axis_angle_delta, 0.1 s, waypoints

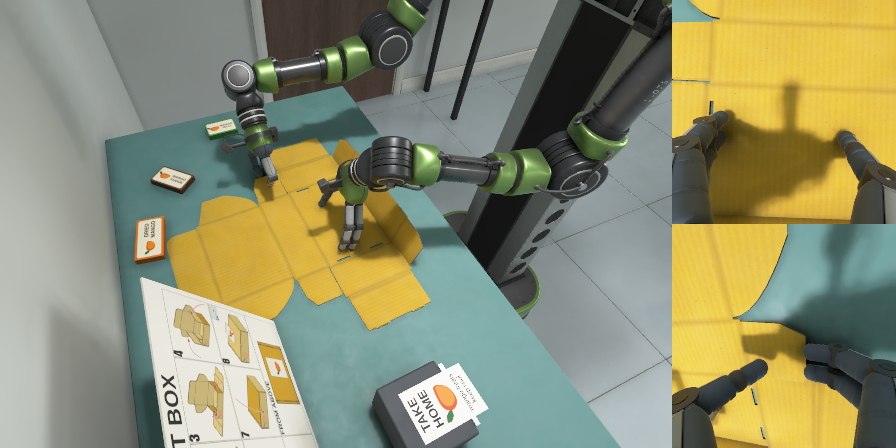R 631 -168 16, -1 19 -98, 4 -98 -19, 34, tips 0 -24 130, 12 27 132, -12 27 132. L 534 19 19, 35 2 -94, -1 -100 -3, 121, tips 0 69 145, 12 -67 147, -12 -71 146. Base. Camera 771 521 714, -27 -56 -78, -91 41 2

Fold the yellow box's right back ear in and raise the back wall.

right position: -0.1 1.8 3.6; rotation: 0.85 0.38 0.36 0.3; gripper: 1.7; thumb: 0.0 0.0 0.0; index: 0.0 -0.8 -0.3; middle: 0.0 -0.8 -0.3
left position: -0.3 0.3 -1.4; rotation: 0.74 0.53 -0.40 0.5; gripper: 12.0; thumb: 0.0 0.1 0.0; index: 0.0 0.0 0.0; middle: 0.0 0.3 0.2
base: 0.0 0.1 0.0
